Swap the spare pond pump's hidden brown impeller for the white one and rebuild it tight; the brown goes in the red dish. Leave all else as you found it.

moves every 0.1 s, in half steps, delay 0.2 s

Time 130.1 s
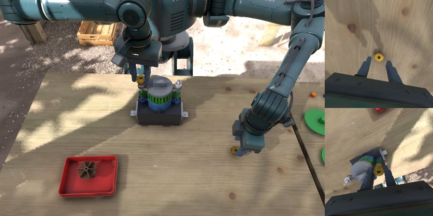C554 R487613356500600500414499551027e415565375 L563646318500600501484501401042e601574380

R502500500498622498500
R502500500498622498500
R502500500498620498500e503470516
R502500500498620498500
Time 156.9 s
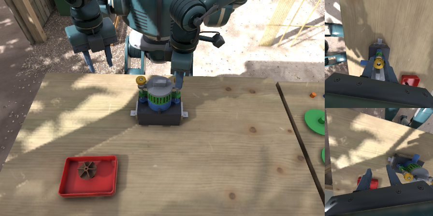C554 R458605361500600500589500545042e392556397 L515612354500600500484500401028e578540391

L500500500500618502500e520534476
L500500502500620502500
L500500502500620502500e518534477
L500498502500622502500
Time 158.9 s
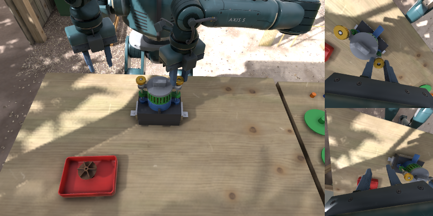C554 R458605361500600500589500545042e392556397 L515612354500600500596500528028e586571373

L500498498498620502500e500520494
L500498498500612502500
L500498498500574502500
L500498498500522502510
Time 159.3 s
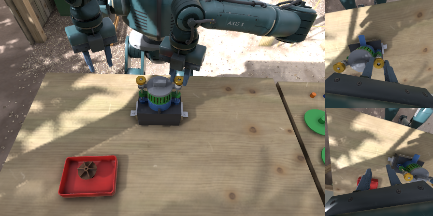C554 R458605361500600500590500545042e392556397 L515612354501600500577499436028e585576371

L500498498500456502508e506488506
L498500500500406500500
L498500502500382500500
L500500500500378500500e501478508
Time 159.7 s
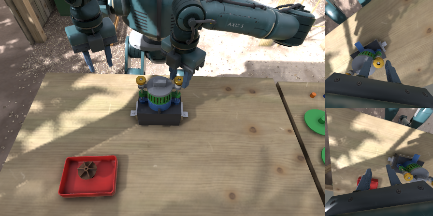C554 R458605361500600500589500545042e392556397 L515612354500600500584500445036e586574372

L500500500500378500500
L500500500500380498500e501474510
L500500500500380498500
L500500500500378500500e501474512
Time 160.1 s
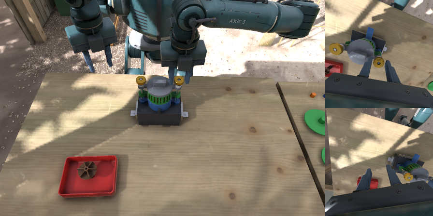C554 R458605361500600500589500545042e392556397 L515612354500600500591500541036e586570374

L500500500500378500500
L500500500500378500500e499472512
L500500500500380498500
L500500502502378498500e497472514
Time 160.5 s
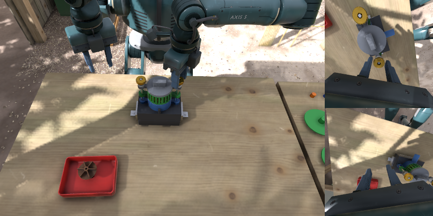C554 R458605361500600500590500545042e392556397 L515612354500600500525500597036e586564376

L500500500500378500500
L500500500500378500500e497472516
L500500500500380500500
L500500500500378498500e493468517
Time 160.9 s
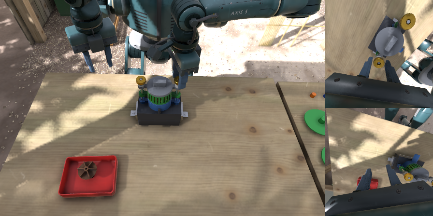C554 R458605361500600500590500545042e392556397 L515612354500600500440500580036e586558379

L500500500500378498500
L500500500500378498500e491468519
L500500500500378500500
L500498500500380500500e490466523
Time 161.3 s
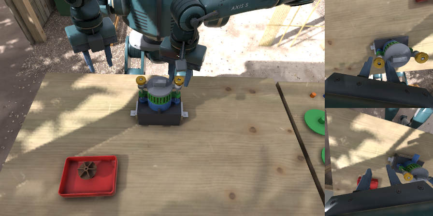C554 R458605361500600500589500545042e392556397 L515612354500600500401500514036e584552383

L502500500500380500500
L500500500500378498500e482464525
L500500500500380498500
L500500500500386498482
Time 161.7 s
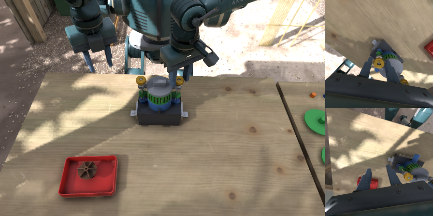C554 R458605361500600500590500545042e392556397 L515612354500600500427500431036e581545387

L502500500500428500500e487478517
L500500500500474500500
hold
hold
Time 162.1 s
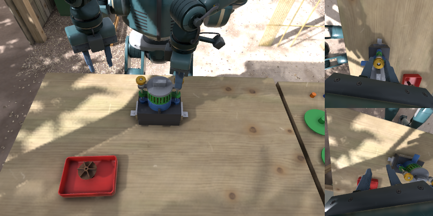C554 R458605361500600500589500545042e392556397 L515612354500600500484500401028e578540391

hold
L500500500500550500500
L500500500500600502500
L498500502500620502500e520534475
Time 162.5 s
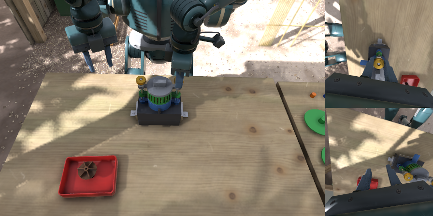C554 R458605361500600500589500545042e392556397 L515612354500600500471500404027e579541390

L498500502500622502500
L500500502500622502500e517532479
L500500502502622502500
L500498504502620502500e513532481
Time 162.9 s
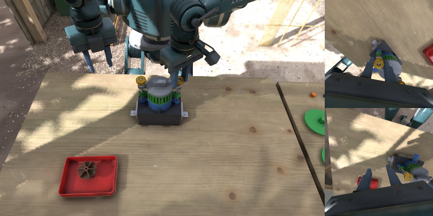C554 R458605361500600500590500545042e392556397 L515612354500600499404500473027e583549385

L500498504502620502500
L502498504502622502500e511532483
L502498504502622502500
L502498504500622502500e507528485
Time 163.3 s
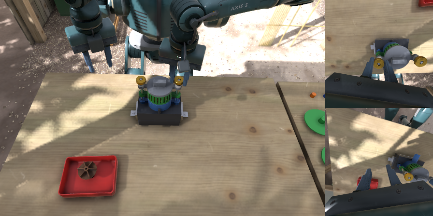C554 R458605361500600500590500545042e392556397 L515612354500600500413500549027e585556380

L504498502500620502500
L504498502502620500500
L504498502502622500500e503526488
L504498502500622500500
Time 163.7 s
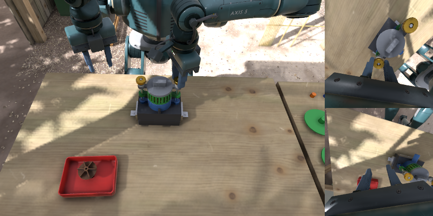C554 R458605361500600500590500545042e392556397 L515612354500600500495500600027e586562377

L504498500500620500500
L504498500500620500500e501522490
L504498498500620500500
L504498498500622500500e499520492
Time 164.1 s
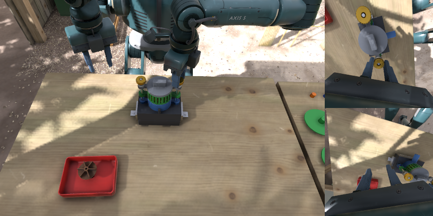C554 R458605361500600500589500545042e392556397 L515613354500600500574500567027e586568374

L502498498500620502500
L502498498500620502500
L502498496498620502500e499520492
L500498496498620502500
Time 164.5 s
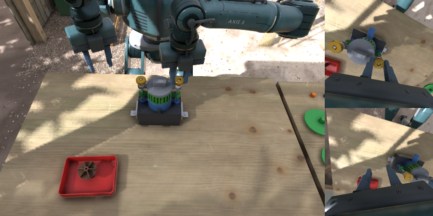C554 R458605361500600500589500545042e392556397 L515613354501600501599500484027e586573372

L500498496500614502500e498516494
L500498498500572502500
L498498498500520502510
L498498498500456502509
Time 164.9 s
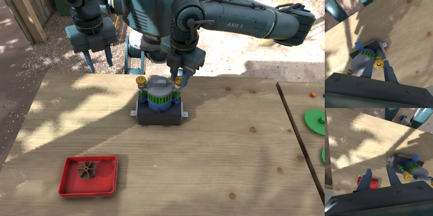C554 R458605361500600500589500545042e392556397 L515613354501600500569499428027e585576371

L498498498500404502500e505482508
L500500500500382500500
L502500500500380498500
L500500500500380498500e503476510
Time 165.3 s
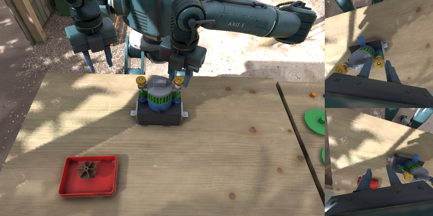C554 R458605361500600500590500545042e392556397 L515612354500600500599500486036e586574372

L500500500500378500500
L500498500500378500500
L500500500500380498500e501474510
L500500500500380498500
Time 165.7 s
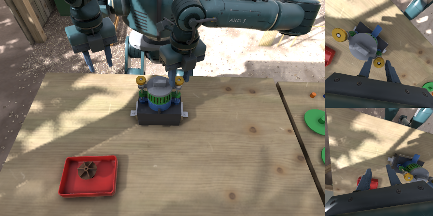C554 R458605361500600500590500545042e392556397 L515612354500600500580500561036e586569374

L500500500500378498500e499472512
L500500500500378500500
L500500500500380500500e499472514
L500500502500378500500
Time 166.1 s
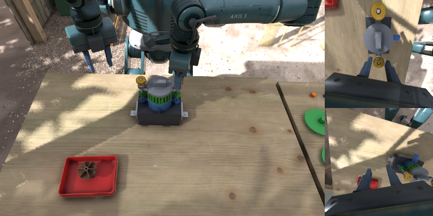C554 R458605361500600500589500545042e392556397 L515612354500600500503500600036e586563376

L500500500500378498500e495470514
L500500500500378498500
L500500500500378500500e493470517
L500502500500380500500
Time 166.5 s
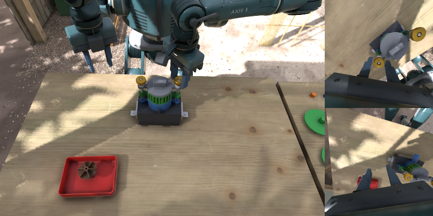C554 R458605361500600500590500545042e392556397 L515612354500600500423500564036e585557380

L500500500500380500500e491468519
L500500500500380498500
L502500500500378498500e487466521
L500500500500378500500
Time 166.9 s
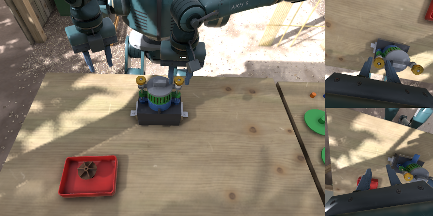C554 R458605361500600500590500545042e392556397 L515612354500600500402500481036e583551383

L500500500500380500500e486466525
L500500500500380498500
L500498500500386498482
L500500500500428500500
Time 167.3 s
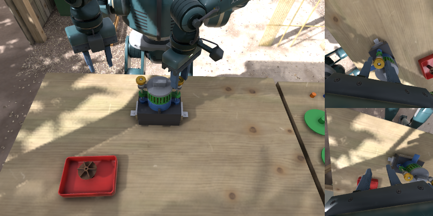C554 R458605361500600500590500545042e392556397 L515612354500600500463500407035e580543388

hold
hold
hold
hold
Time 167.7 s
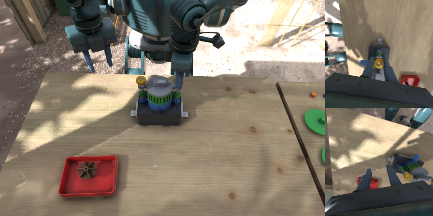C554 R458605361500600500590500545042e392556397 L515612354500600500484500401027e579541390

L500500500500550500500e506510494
L500500500500600500500
L500500500500620502500e520532476
L500500502500620502500
L500500502500622502500
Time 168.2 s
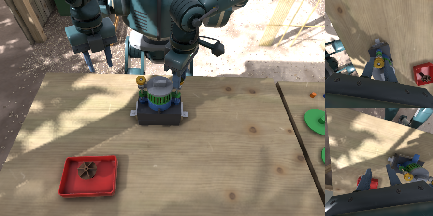C554 R458605361500600500589500545042e392556397 L515612354500600500425500434027e581546387

L500500502500622502500e515534479
L500500502500622502500
L502500502500620502500e511530483
L502500502502622502500
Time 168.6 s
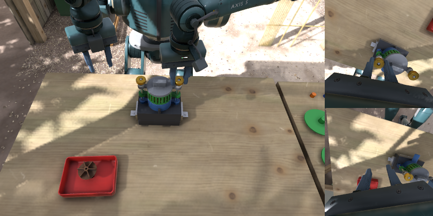C554 R458605361500600500590500545042e392556397 L515612354500600499401500517027e584553382

L502500502502622502500e507528485
L502500502502622502500
L502500502500620502500
L502500502500622502500e505526488
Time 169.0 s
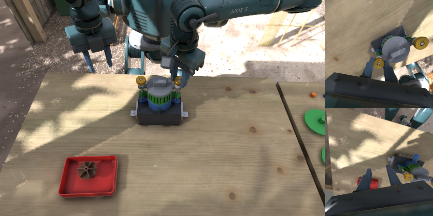C554 R458605361500600500590500545042e392556397 L515613354500600500452500588027e585559378

L502500500500622500500
L502500500500620500500
L502500500500620500500e503524490
L502500500500622500500
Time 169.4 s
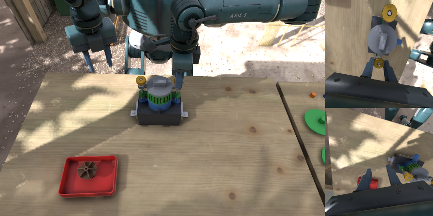C554 R458605361500600500590500545042e392556397 L515613354500600500538500592027e586566375

L502498500500622500500
L502498500500620502500e499522492
L502498498500620502500
L502498498500622500500e497518492
